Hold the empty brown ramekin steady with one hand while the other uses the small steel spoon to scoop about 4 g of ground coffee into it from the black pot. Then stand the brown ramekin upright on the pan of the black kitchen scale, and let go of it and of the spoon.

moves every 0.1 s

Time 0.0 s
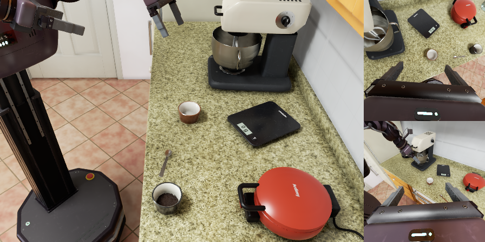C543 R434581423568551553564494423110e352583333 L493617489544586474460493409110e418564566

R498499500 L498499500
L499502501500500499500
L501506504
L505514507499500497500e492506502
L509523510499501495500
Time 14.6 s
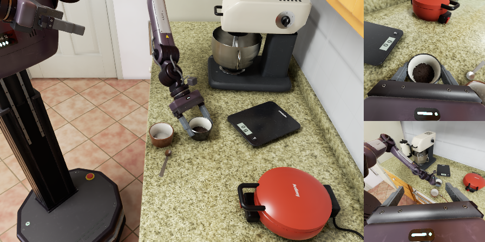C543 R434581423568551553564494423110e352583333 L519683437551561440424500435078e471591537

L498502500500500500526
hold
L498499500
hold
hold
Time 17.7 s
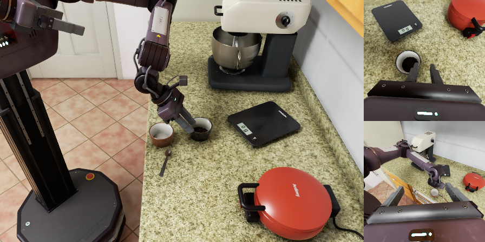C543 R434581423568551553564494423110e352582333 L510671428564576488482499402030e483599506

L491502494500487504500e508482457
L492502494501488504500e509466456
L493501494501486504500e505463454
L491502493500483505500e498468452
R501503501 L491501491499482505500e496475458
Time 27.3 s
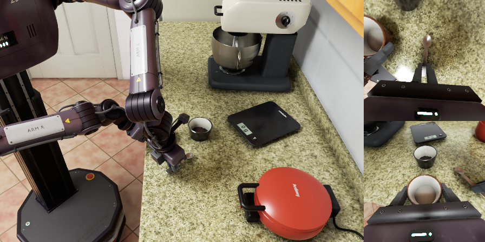C543 R487683433575562523530500405083e378628363 L495686399518597517568500427011e472578449

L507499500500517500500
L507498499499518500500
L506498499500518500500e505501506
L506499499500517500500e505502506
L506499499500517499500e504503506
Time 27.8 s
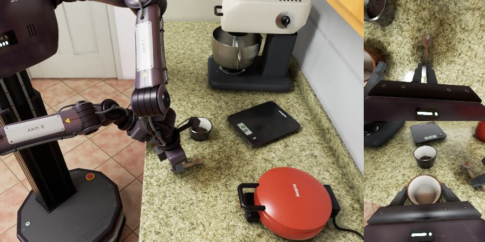C543 R487683433575562523530500405083e378627364 L500686398522597509537500407011e474577453

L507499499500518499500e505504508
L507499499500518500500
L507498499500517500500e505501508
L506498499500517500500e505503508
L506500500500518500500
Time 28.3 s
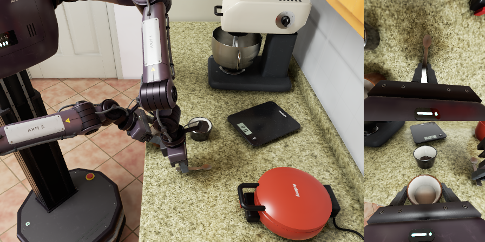C543 R487683433575562523530500405083e378627364 L504685397524597502507500400011e477578458

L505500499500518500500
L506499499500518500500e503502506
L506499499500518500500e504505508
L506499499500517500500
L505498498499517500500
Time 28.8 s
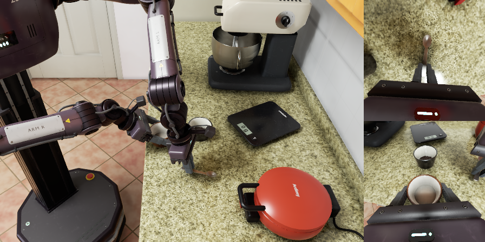C543 R487683433575562523530500405083e378627364 L509686396523597493470500405011e480578463

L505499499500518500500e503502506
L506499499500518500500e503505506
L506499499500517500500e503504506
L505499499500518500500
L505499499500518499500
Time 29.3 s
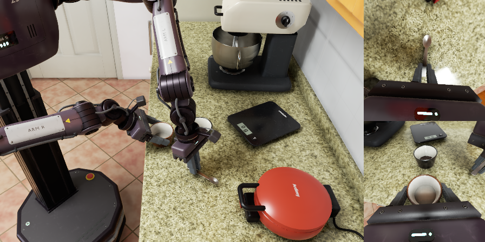C543 R487683433575562523530500405083e378628363 L512686396519597486442500419011e481578467

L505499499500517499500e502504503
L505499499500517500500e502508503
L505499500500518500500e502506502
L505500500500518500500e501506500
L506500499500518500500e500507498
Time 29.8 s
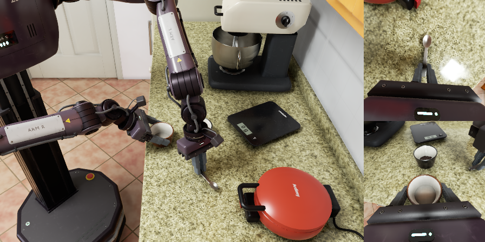C543 R487683433575562523530500405083e378627364 L516686395513597480416500446011e482580470

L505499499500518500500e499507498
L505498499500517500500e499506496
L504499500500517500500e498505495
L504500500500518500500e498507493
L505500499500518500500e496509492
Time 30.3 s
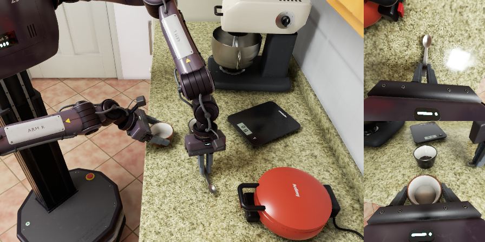C543 R487683433575562523530500405083e378627363 L520686395505597477403500478011e482582469

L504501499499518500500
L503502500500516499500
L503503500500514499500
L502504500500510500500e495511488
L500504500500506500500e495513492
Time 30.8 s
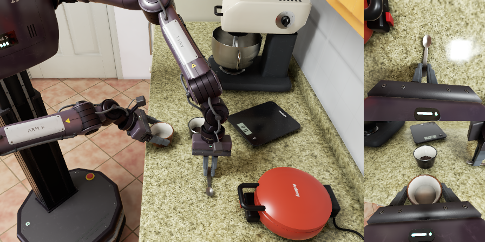C543 R487683433575562523530500405083e378627363 L522688394499597476400500502011e481585466

L499503501
L498502501500501500511
L498500500500500500500
hold
hold
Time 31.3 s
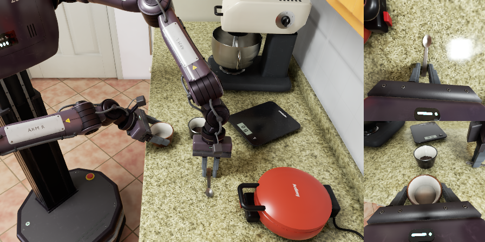C543 R487683433575562523530500405083e378627363 L523690394499597476400500505022e480587465

hold
hold
hold
L497499501498500500500
L497499501495500500500
L498499501491500500500
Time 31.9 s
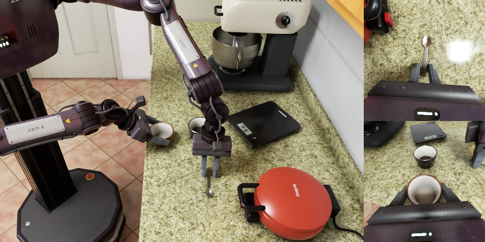C543 R487683433575562523530500405083e378627363 L523689394499596471400500505022e481586468

L498498501487500501500
L498498501485500501500
L498498502484500500500
L498497501484500500500
L499497501484500501500
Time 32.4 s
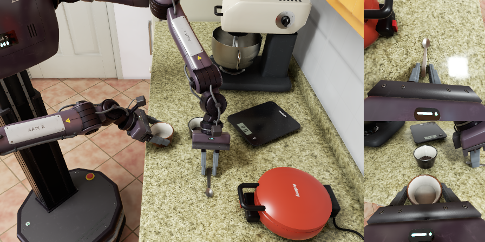C543 R487683433575562523530500405083e378627363 L522689395498583444400500505022e485590486

L499497501484500501500
L498497501484500501500
L499497501484500500500
L499497501485500500500
L499497501489500500500
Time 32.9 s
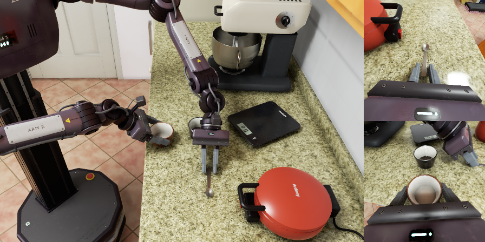C543 R487683433575562523530500405083e378627363 L523688395496564423400500505022e484598498

L498498501494500500500
L498498500497500500500
L498499500
hold
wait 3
L498498499
